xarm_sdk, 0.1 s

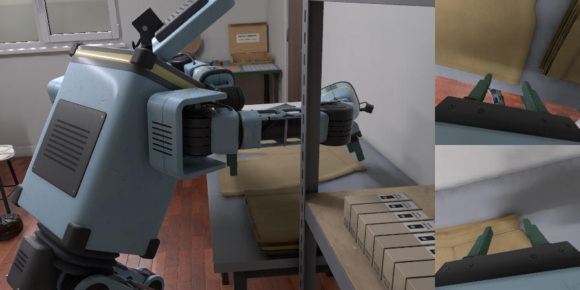R 696 -311 57, 30 -23 -92, -63 -77 -1, 66. L 319 -115 79, 0 0 -100, -61 -79 0, 65. Base. Camera -513 -950 570, 64 69 -34, 72 -69 -5
right.set_servo_cartesian([695.7, -311.3, 57.2, -179.4, -22.4, -39.6])
right.set_gripper_position(511)
left.set_servo_cartesian([318.8, -114.7, 79.1, -179.9, 0.2, -37.8])
left.set_gripper_position(503)
base.move(0.0, 0.0, 0.0)

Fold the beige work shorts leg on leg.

right.set_servo_cartesian([696.8, -312.1, 52.2, -179.4, -22.4, -40.1])
right.set_gripper_position(480)
left.set_servo_cartesian([307.2, -118.5, 60.1, -179.9, 0.2, -39.8])
left.set_gripper_position(479)
base.move(0.1, 0.2, 0.0)
